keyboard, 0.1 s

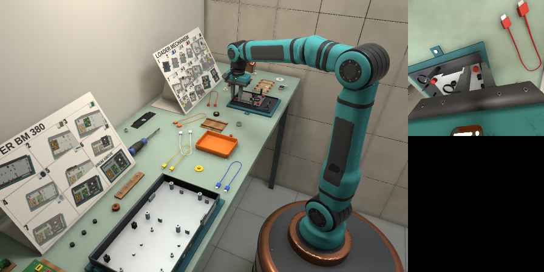R 154 724 1302, 1 100 0, -85 1 52, 25. Base. Camera 1613, 0 59 81, 100 0 0

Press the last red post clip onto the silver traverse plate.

-
